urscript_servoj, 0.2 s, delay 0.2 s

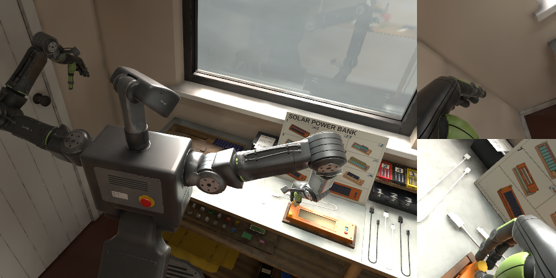R joints -4 118 -60 110 61 19 34, 288 -514 47, 3 1 -100, 98 20 3, 8, tips 15 36 124, 24 60 125, 6 57 124, -10 41 57, -22 41 52. L joints 113 83 -71 102 90 -96 18, 401 445 395, 0 0 -100, -100 0 0, 96, tips 15 12 123, 21 -106 124, 4 -106 125, -13 -107 122, -28 -104 102. Torso joints 390. Base. Camera -596 -346 1006, 77 17 -62, 24 -97 3
servoj([-0.0667, 2.0634, -1.0451, 1.9127, 1.0585, 0.3238, 0.5921]) # right
rq_move(234) # right
set_thumb([0.015, 0.036, 0.124]) # right
set_index([0.024, 0.060, 0.125]) # right
set_middle([0.006, 0.057, 0.124]) # right
set_ring([-0.010, 0.041, 0.057]) # right
set_little([-0.022, 0.041, 0.052]) # right
servoj([1.9760, 1.4536, -1.2318, 1.7746, 1.5645, -1.6755, 0.3167]) # left
rq_move(0) # left
set_thumb([0.015, 0.012, 0.123]) # left
set_index([0.021, -0.106, 0.124]) # left
set_middle([0.004, -0.106, 0.125]) # left
set_ring([-0.013, -0.107, 0.122]) # left
set_little([-0.028, -0.104, 0.102]) # left
set_torso([0.390])
set_base([0.000, 0.000, 0.0000])

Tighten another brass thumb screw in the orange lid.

servoj([0.4426, 1.9968, -1.3265, 1.9915, 1.3324, 0.0101, 0.3268]) # right
rq_move(255) # right
set_thumb([0.016, 0.042, 0.122]) # right
set_index([0.023, 0.054, 0.124]) # right
set_middle([0.007, 0.057, 0.124]) # right
set_ring([-0.011, 0.042, 0.056]) # right
set_little([-0.022, 0.042, 0.050]) # right
servoj([1.9771, 1.4520, -1.2312, 1.7732, 1.5641, -1.6772, 0.3167]) # left
